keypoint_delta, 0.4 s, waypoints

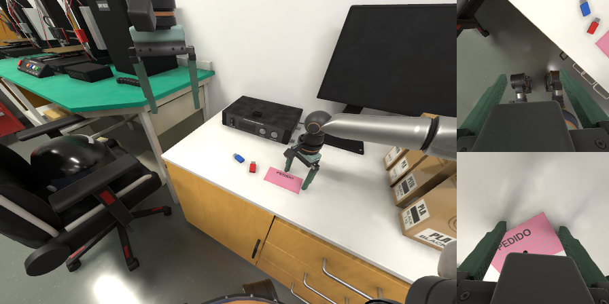R 246 455 377, 1 100 0, 41 0 -91, 80. L -117 155 334, 0 100 0, 97 0 25, 80. Camera 468, 0 66 75, 100 0 0

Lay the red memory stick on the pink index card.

R459500462498501499502501500 L500500500
